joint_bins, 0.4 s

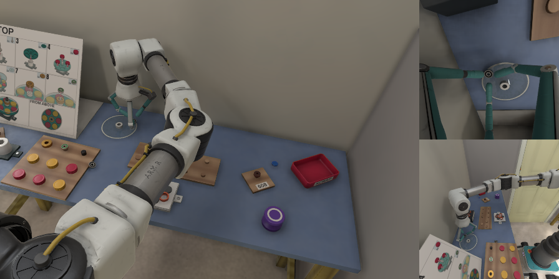R joints 88 12 -80 55 -104 84 78, 712 36 803, 12 7 -99, -81 59 -6, 24, tips 0 -19 167, 16 9 168, -16 9 167. Torso joints 261. Base. Camera -39 -403 1573, 70 15 -70, 28 -96 8

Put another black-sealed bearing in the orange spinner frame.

126 127 127 126 127 125 127 35 128 128 128 128 128 128 128 128 128 128 128 128 128
